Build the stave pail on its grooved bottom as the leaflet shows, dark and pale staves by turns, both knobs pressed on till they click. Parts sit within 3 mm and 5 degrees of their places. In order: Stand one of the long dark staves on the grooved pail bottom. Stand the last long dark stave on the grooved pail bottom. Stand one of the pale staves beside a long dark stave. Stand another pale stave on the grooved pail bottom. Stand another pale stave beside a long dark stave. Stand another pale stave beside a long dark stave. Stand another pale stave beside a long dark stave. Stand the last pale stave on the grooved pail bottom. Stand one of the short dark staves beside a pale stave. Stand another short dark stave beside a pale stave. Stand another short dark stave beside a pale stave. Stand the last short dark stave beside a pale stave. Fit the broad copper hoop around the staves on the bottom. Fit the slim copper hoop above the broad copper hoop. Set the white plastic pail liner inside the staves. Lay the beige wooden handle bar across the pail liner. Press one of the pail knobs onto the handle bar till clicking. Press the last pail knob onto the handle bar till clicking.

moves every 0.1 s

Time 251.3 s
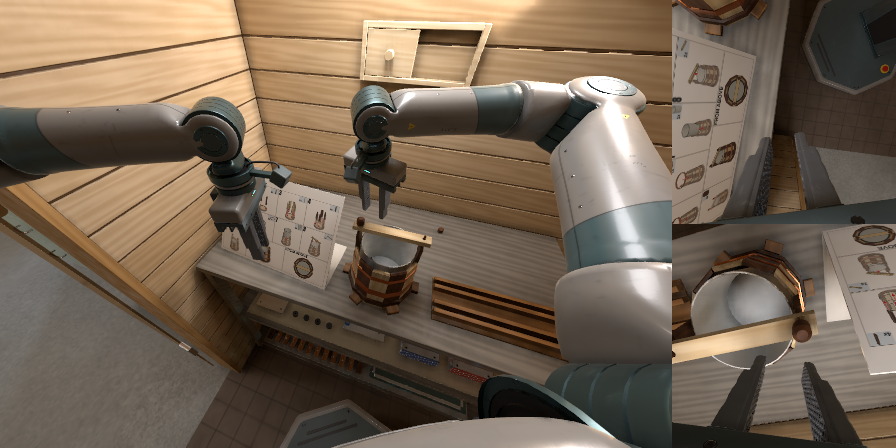C545 R530600368515597517424500565042e602532348 L460599332500600500496500400026e379531306

R564529536498499502500e555524475
R566531536498499502500
R566534535497498502500
R565537533497497503500
R564540531496497504500
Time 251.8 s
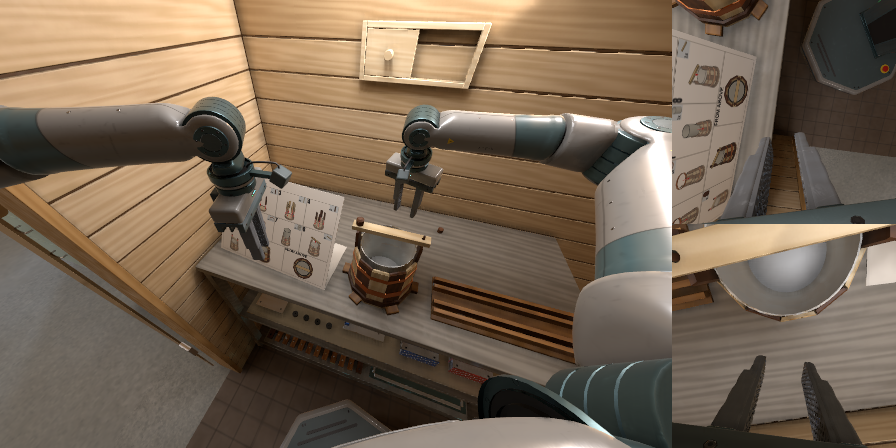C545 R556614383511599513422500563042e623543337 L460599332500600500496500400026e379531306

R563543529495497505500
R562544529494497505500e523521481
R562544529494497504500e516517485
R562543529495497504500
R562543529496497504500
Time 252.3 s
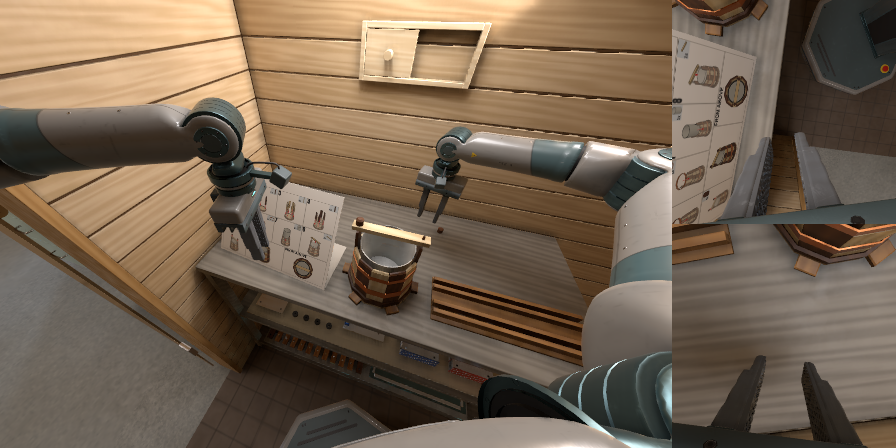C545 R582633396503600504419501559042e633551329 L460599332500600500496500400026e379531306

R560542528496497503500
R557539527497498502500
R546531522
R533522516
R518512509501500500500
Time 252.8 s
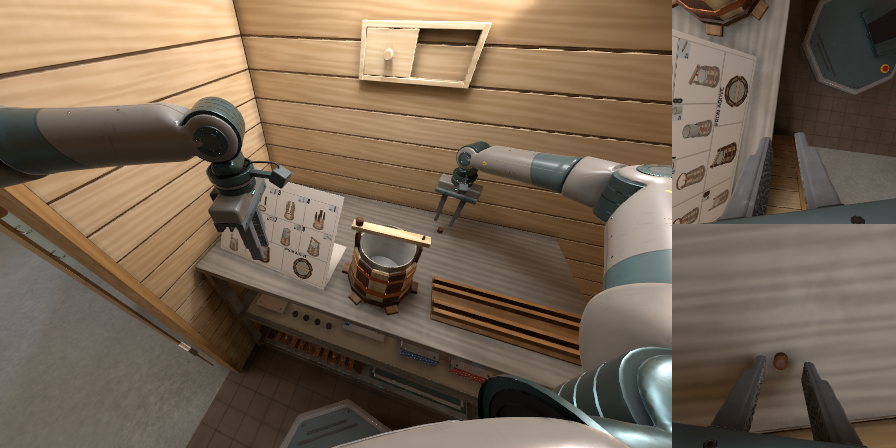C545 R603647405500600499418501557042e633558328 L459599332500600500496500400026e378531306

hold
R502501501
hold
hold
hold
R499504499
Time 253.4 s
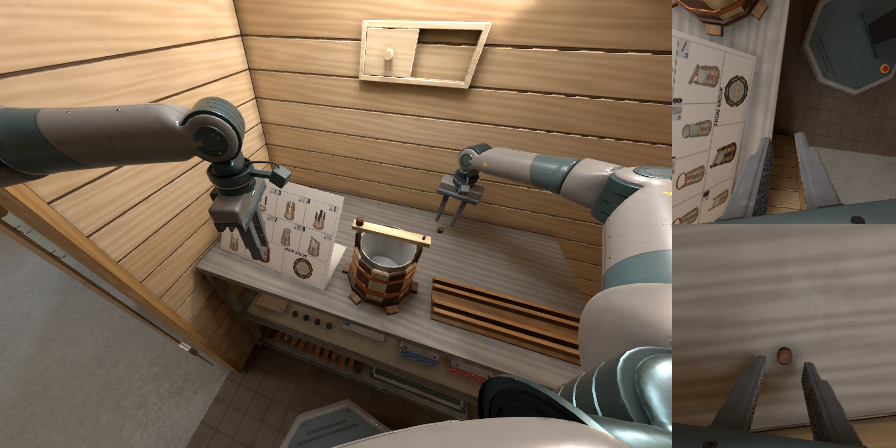C545 R604649406500600500418500557042e633559328 L459599332500600500496500400026e379531306

R498511498
R498519498
R498524498
R499524498
R499521498
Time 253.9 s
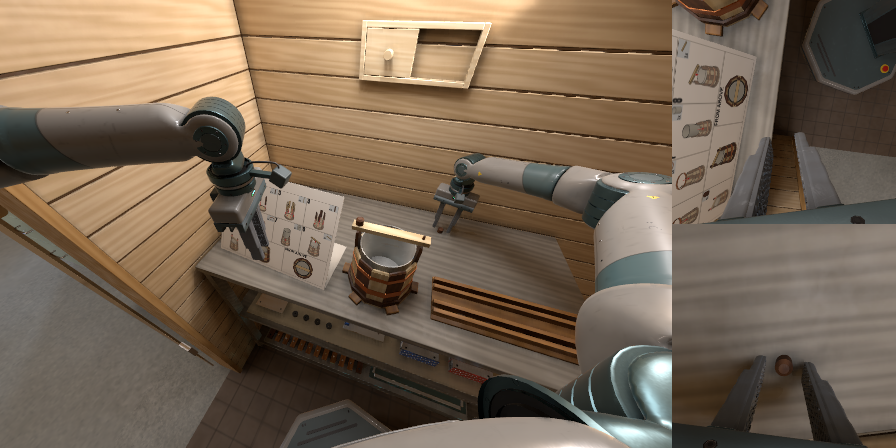C545 R604657406500600500418500557042e632562329 L460599332500600500496500400026e379531306

R499513499
hold
hold
hold
R499498498500500500460
R499498498500500500460
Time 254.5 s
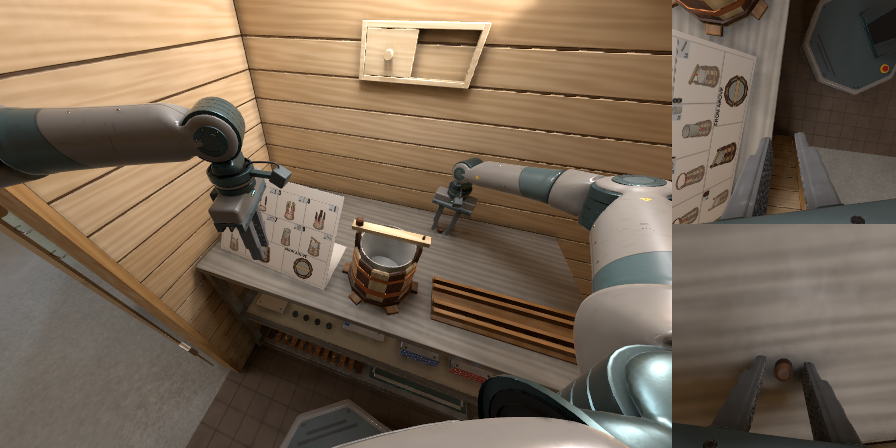C545 R604660406500600500418500557040e631564330 L460599332500600500496500400026e379531306

R499498498500500500460
hold
R500497499
R500490499
R498480497e500490502
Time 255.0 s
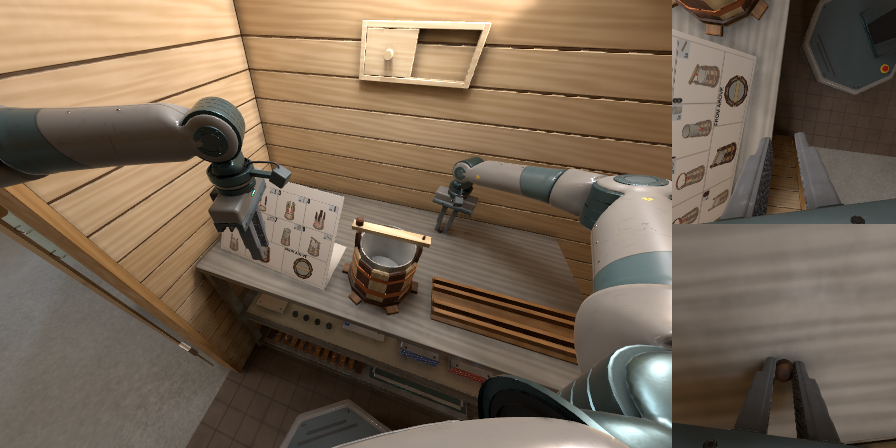C545 R604659406500600500418500557020e631564329 L460599332500600500496500400026e379531306

R493465491
R486452482500499500500
R477444469
R469441458
R464441451499498500500
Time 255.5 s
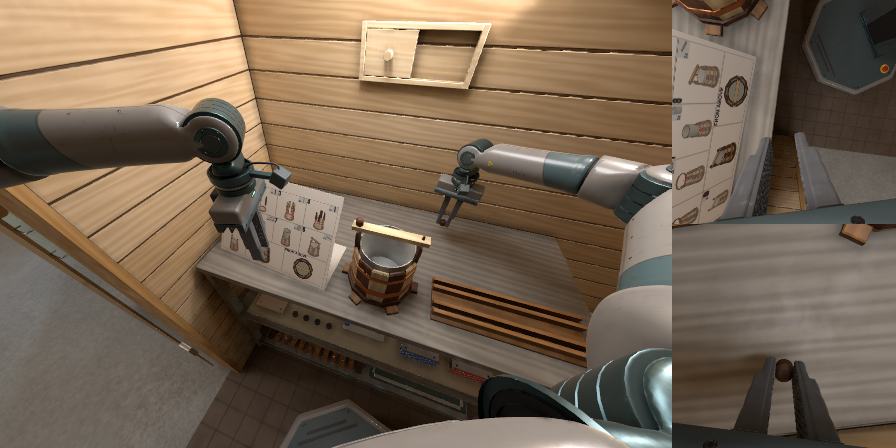C545 R596639396500600501418500557020e638556324 L459599332500600500496500400026e378532306

R460443447
R458445445498497500500
R457447445
R457448444499497500500e503481495
R457448443499497501500
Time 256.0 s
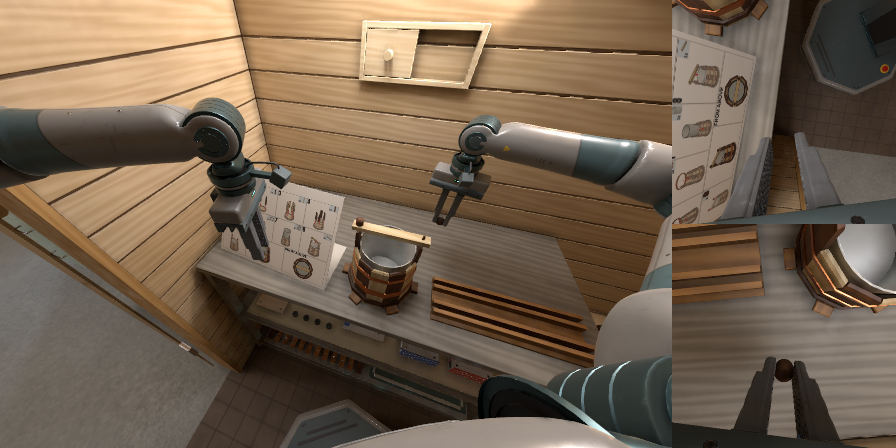C545 R579617375501600501416500554020e643549318 L459599332500600500496500400026e379531306

R457448442499496501500
R458449442498496500500
R457453444498496500500
R458460447498497500500
R463473458499497500500
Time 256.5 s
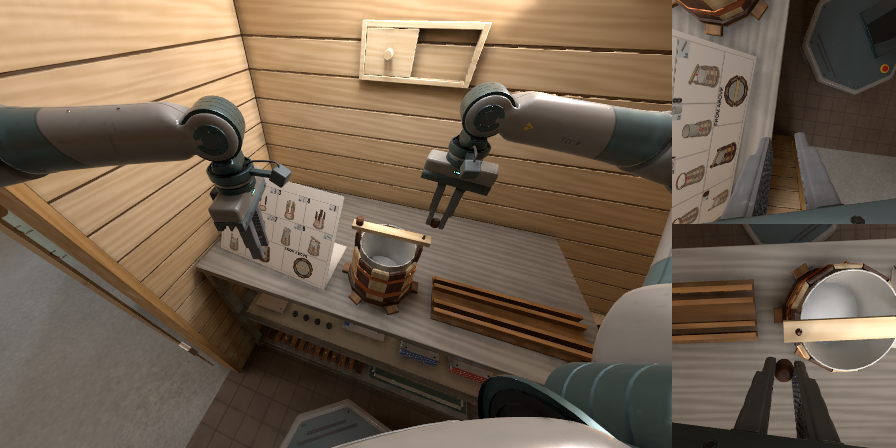C545 R562597353500600501413500549020e641540320 L460598332500600500496500400026e379531307

R471484469
R482493482
hold
hold
hold
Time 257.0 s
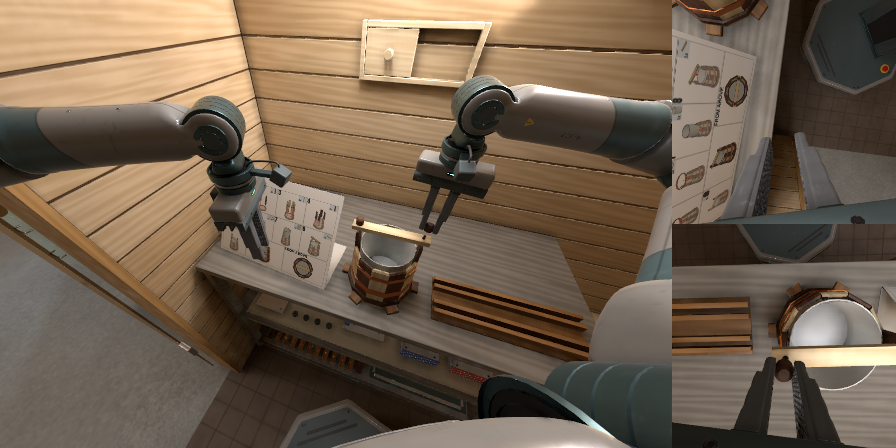C545 R556595347500600500412500548020e637538323 L460598332500600500496500400026e379531306

hold
hold
R497504499
R497510499499500500500
R497514499
R498514499e499503502
